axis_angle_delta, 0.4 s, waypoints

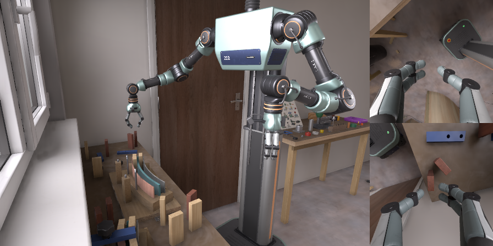R 375 -618 941, 0 -1 -100, 89 -45 0, 28, tips 0 -23 145, 12 22 146, -12 22 146. L 306 299 1017, -1 0 -100, -75 -66 1, 23, tips 0 21 145, 12 -19 146, -12 -19 146. Base. Camera 1003 714 1320, -60 -76 -25, -79 62 -1

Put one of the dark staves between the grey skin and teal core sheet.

right position: -0.4 -0.5 -3.0; rotation: 0.40 0.00 -0.92 0.6; gripper: 2.9; thumb: 0.0 0.1 0.0; index: 0.0 -0.1 0.0; middle: 0.0 -0.1 0.0
left position: -0.1 -0.1 0.1; rotation: 0.15 -0.99 -0.02 0.1; gripper: 2.4; thumb: 0.0 0.1 0.0; index: 0.0 0.0 0.0; middle: 0.0 0.0 0.0
base: 0.0 0.0 0.0
